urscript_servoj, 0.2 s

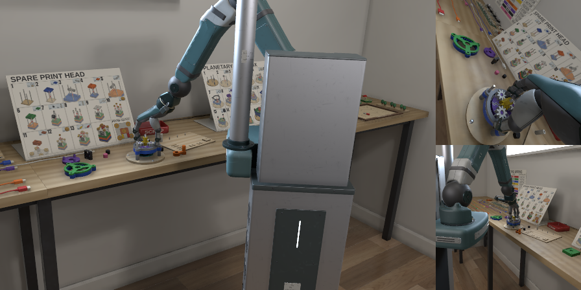R joints -68 26 124 -7 0, 235 477 63, 0 0 -100, 38 93 0, 53, tips 15 14 125, 24 82 126, 6 83 126. Torso joints 610. Base. Camera -1191 221 558, 94 1 -33, 2 -100 4
servoj([-1.1883, 0.4622, 2.1594, -0.1285, 0.0029])
rq_move(113)
set_thumb([0.015, 0.014, 0.125])
set_index([0.024, 0.082, 0.126])
set_middle([0.006, 0.083, 0.126])
set_torso([0.610])
set_base([0.000, 0.000, 0.0000])

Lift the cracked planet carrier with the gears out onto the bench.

servoj([-1.1924, 0.4700, 2.1502, -0.1228, 0.0057])
rq_move(110)
set_thumb([0.015, 0.013, 0.125])
set_index([0.024, 0.083, 0.126])
set_middle([0.006, 0.083, 0.125])
set_base([0.000, 0.000, -0.0004])
